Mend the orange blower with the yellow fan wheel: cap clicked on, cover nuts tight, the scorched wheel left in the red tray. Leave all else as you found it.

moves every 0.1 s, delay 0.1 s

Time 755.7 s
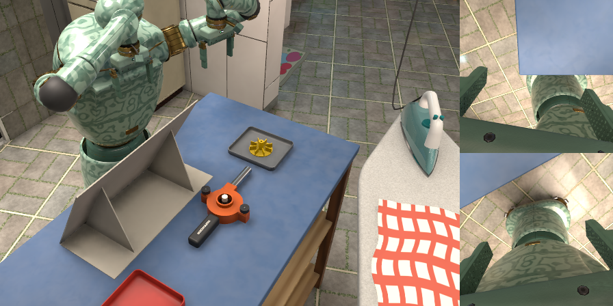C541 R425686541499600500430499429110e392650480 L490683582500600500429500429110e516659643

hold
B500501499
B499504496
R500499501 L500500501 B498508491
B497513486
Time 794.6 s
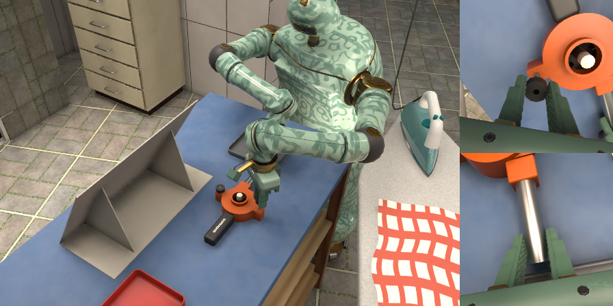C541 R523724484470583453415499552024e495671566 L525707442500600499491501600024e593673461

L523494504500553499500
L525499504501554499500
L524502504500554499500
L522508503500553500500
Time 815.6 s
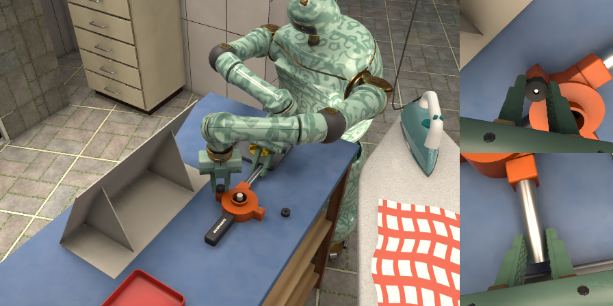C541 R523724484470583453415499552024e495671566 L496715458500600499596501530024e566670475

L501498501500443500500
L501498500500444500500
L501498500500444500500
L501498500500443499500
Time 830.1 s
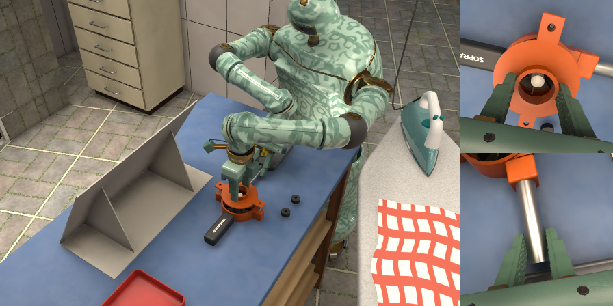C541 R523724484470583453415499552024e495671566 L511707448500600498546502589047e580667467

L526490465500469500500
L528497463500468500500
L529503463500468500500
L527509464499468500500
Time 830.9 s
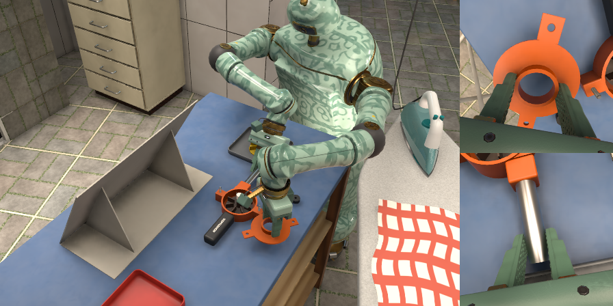C541 R523724484470583453415499553024e495671566 L530716422501600499460501592047e590674461

L501523499
L500515500500498500500
L500507501
hold
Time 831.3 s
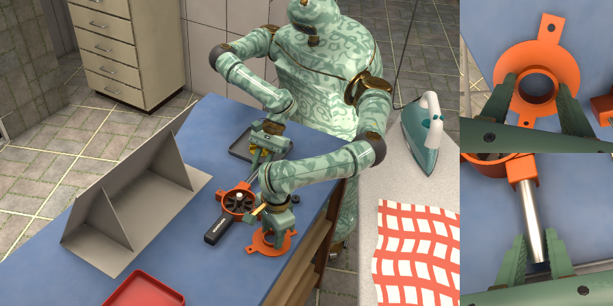C541 R523724484470583453415499553024e495671566 L530723422501600499453502588047e591678460

hold
hold
L501500501500500500515
hold
hold
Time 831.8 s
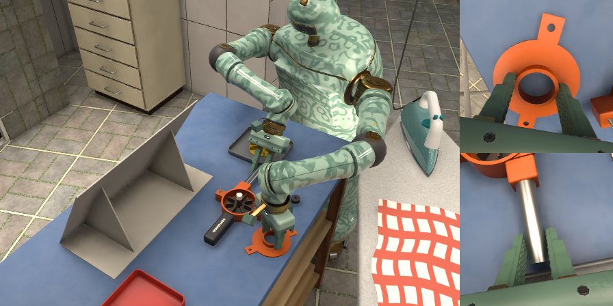C541 R523724484470583453415499553024e495671566 L530724422501600499453501588062e591678460

hold
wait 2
L499484501500505501500
L498468504500512500493
L491461513500523500500
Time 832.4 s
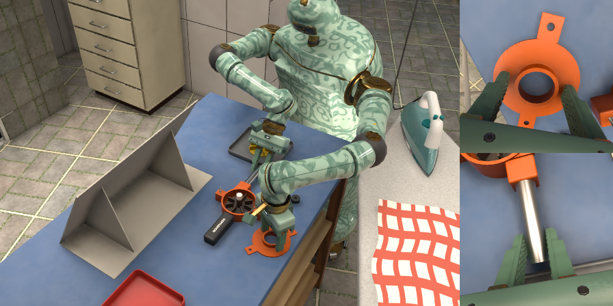C541 R523724484470583453415499553024e495671566 L530720422500600499458501591057e591675461

L483464524500532500495
L477472532500536500500
L473481538500536500495
L471489540500536499500
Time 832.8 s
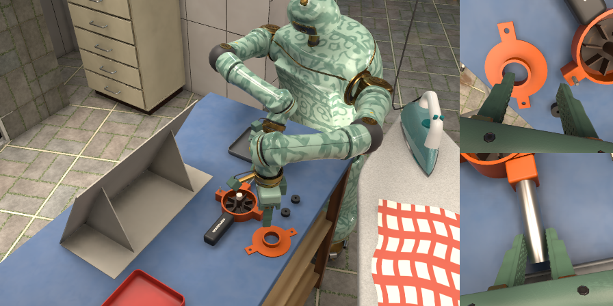C541 R523724484470583453415499553024e495671566 L522706433500600499502501600045e585667465

L472494539500534499497
L477496534500529500500
L483497526500522501500
L490498515500512501500
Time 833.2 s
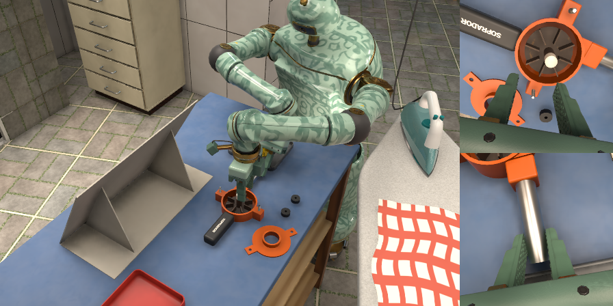C541 R523724484470583453415499553024e495671566 L511704448501600498547501588042e579665468

L496499506500504500500
hold
hold
hold
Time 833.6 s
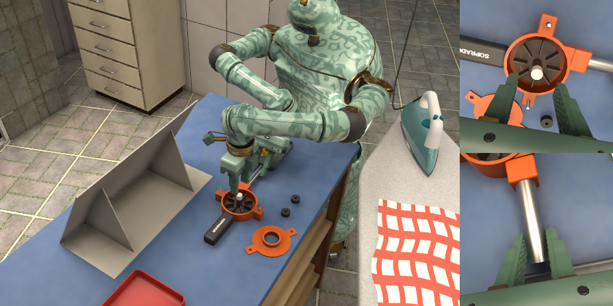C541 R523724484470583453415499553024e495671566 L509704450500600498553501585042e578664469

hold
L500511500500500500488
L500522500
L501524500
L501518501
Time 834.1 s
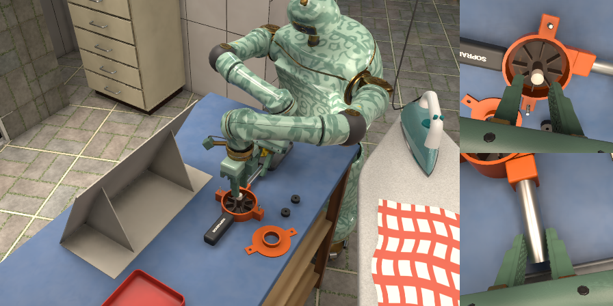C541 R523724484470583453415499553024e495671566 L509710450501600498553501585030e578669467

L501510501
hold
hold
L500499501500500500470
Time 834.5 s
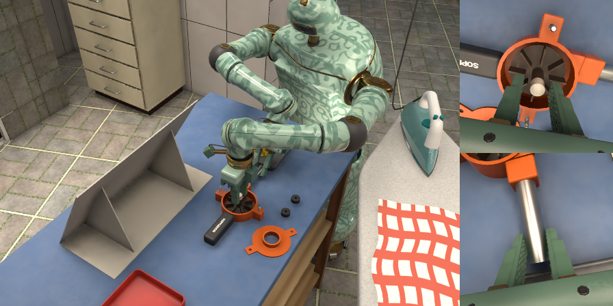C541 R523724484470583453415499553024e495671566 L509714450500600498553501585030e579670466

hold
hold
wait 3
R501501501501500499500 L500498500
R501502501502500498500 L500497500
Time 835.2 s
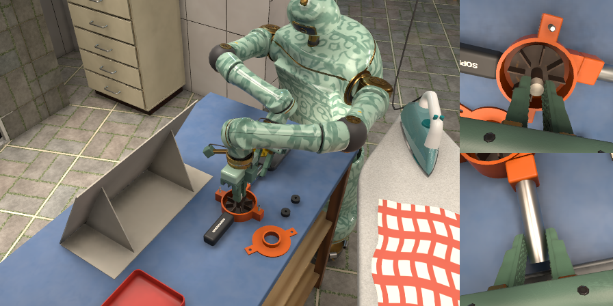C541 R523724484470583453415499553024e495671566 L509714450501600498553501585015e579670467

R501502501503499498500 L500493500
L500489500
L501486501
R501502501 L501488501
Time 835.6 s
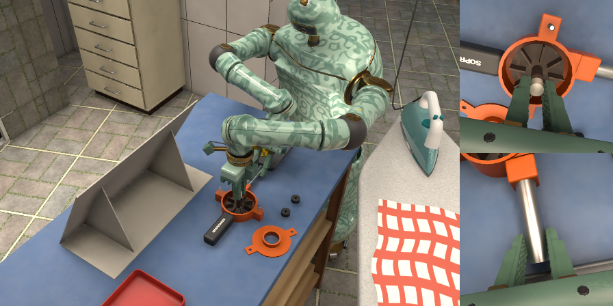C541 R523724484471584454415499552024e495671566 L509710450500600498553501585015e578668467

L500492501
hold
hold
hold
hold
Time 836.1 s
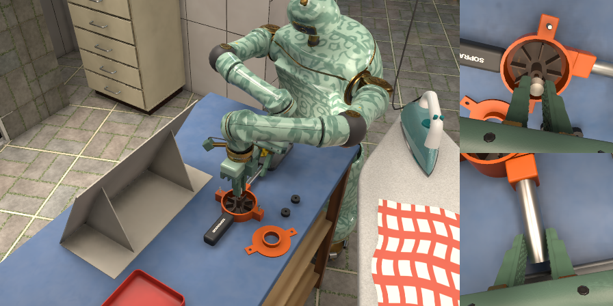C541 R523724484471584454415499552024e495671566 L509708450501600498553501585015e578667468

L501499500
L501499499
hold
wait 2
R501500501500500500500 L510494503
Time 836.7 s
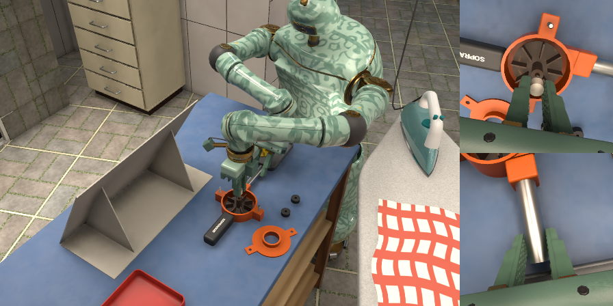C541 R523724484471584454415499552024e495671566 L509708450501600498553501585015e578667468

R501499501498500501524 L521489506
L535491510
R501496501 L543499513
R501484501 L542515512
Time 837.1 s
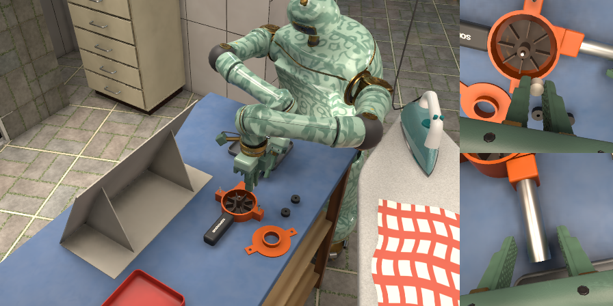C541 R523723484470583452415499552048e495671566 L521706453500600497553502585015e592667462

R501469503501501498500 L535528510
R499462514504502496500 L522534507
R497463528506504493500 L510534504
R495473540507505492500 L503528502500500500500
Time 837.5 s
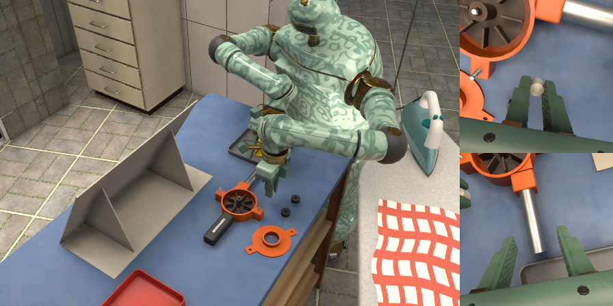C541 R523709489473586457417502555048e493661571 L531719456500600498553501585015e603675458

R493484548508505492500e477488526 L501519501
R493493553509505493500e475495527 L501509501
R493498555509505493500
R493501555509505493500
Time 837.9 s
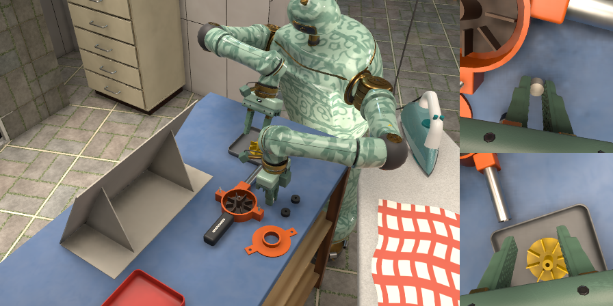C541 R519705511480593469421504561048e483658582 L531724457500600498553502585015e604678458

R493501554508506493500 L500500500
R493501555509506493500
R493501555509506493500
R493501555510505493500
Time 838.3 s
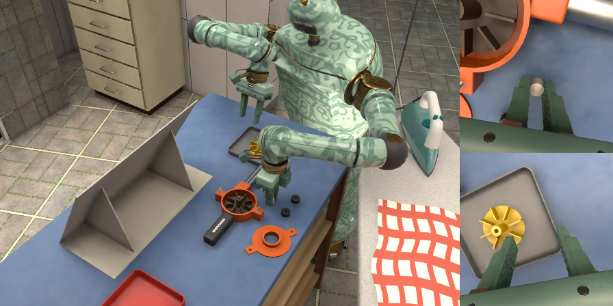C541 R516705533488597481427504568048e473658596 L531724457500600498553501585015e604678458

R493501555510506493500e481508536
R493501555510506493500e483509537
R493502552509505494500e486508537
R495501545508504495500e491506531
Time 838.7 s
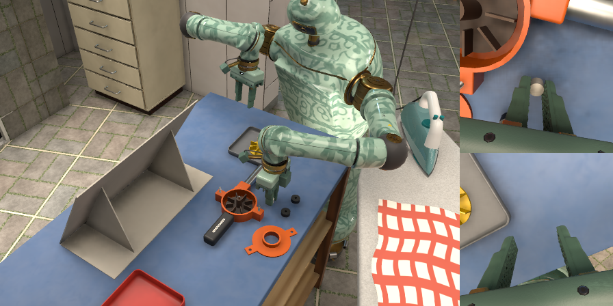C541 R512706558497600495433502574048e466661611 L531724457500600498553501585015e604678458

R496500536507504496500
R498500521
R499500508
hold
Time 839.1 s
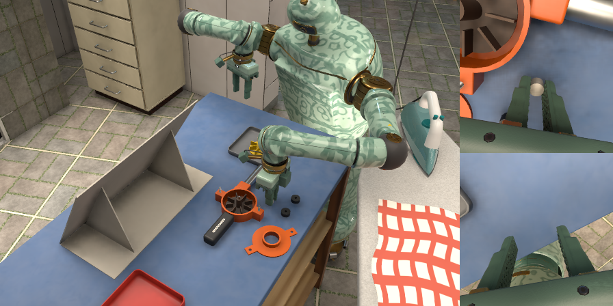C541 R511706565500600499435500576048e464663619 L531724457500600498553501585015e604678458

hold
L501500500500500500515
hold
hold
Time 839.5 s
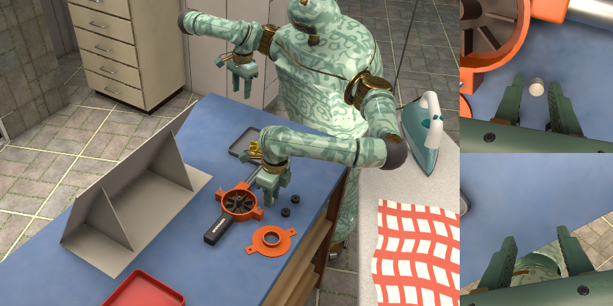C541 R511706565499600500435500576048e464663619 L531725456500600498553501585030e604678458

R501500501
hold
hold
hold
L499484500
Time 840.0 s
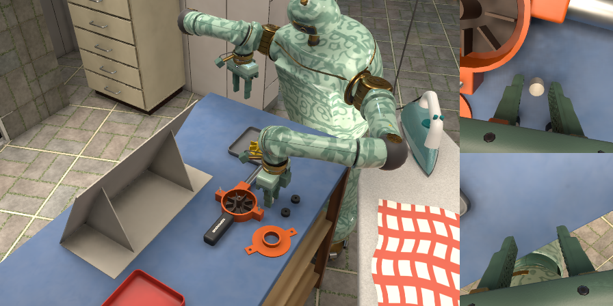C541 R511706565499600500435500576048e464663619 L531725456500600498553501585030e604678458

L496469499500500500507
L486463497
L474466494500500500510
L463476490
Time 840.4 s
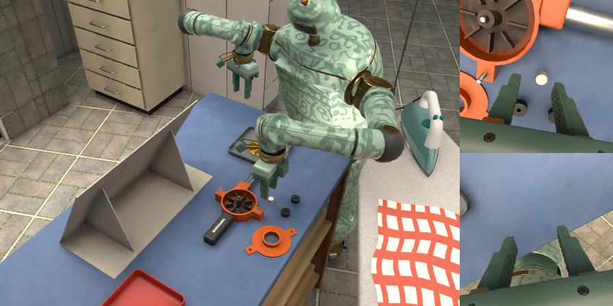C541 R511706565499600500435500576048e464663619 L526711455500600499553501585041e597670460

L459487489
L463495490
L470499492
L483501495
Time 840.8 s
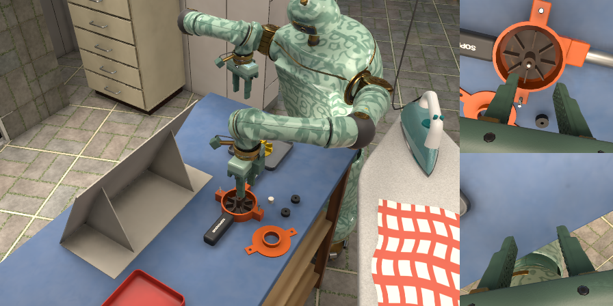C541 R511706565499600500435500576048e464663618 L509707450501600499553501585041e580666467

L494501498499500501503
hold
hold
L501500501500500500500
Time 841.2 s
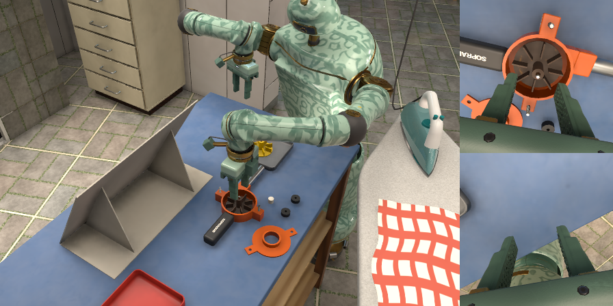C541 R511706565499600500435500576048e464663619 L509708450500600498553501585044e578667468

hold
hold
L500499500
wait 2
L501511501500500500487
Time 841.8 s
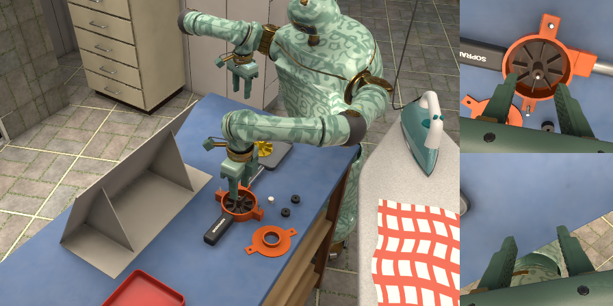C541 R511706565499600500435500576048e464663619 L509708450500600498553501585044e578667468

L501523501
L500526500
L500520500
L501510501
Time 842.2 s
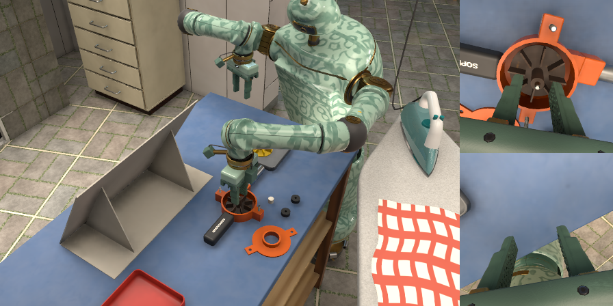C541 R511706565500600500435500576048e464663619 L509717450500600498553501585031e579672466

hold
hold
L500500500500500500468
hold
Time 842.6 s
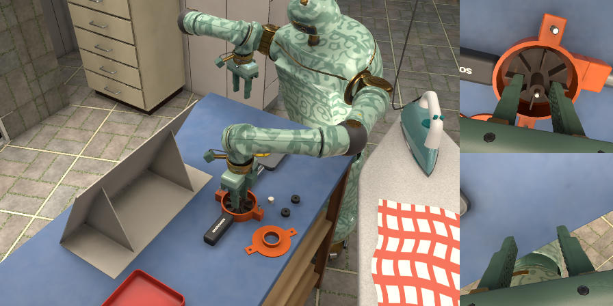C541 R511706565499600500435500576048e464663619 L509718450500600498553501585031e579673466

hold
hold
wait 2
L500488500
L500476500
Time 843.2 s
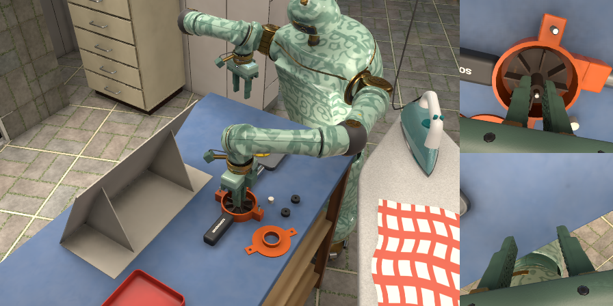C541 R511706565499600500435500576048e464663619 L509718450500600499553501585015e579672466

L501464500
L501460503
L501463518
L502471536
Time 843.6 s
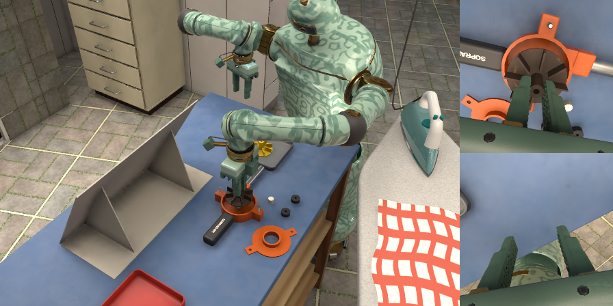C541 R511706565499600500435500576048e464663619 L509703451500600498553501585015e578663469

L503483549
L502493554
L499499555
L495500556
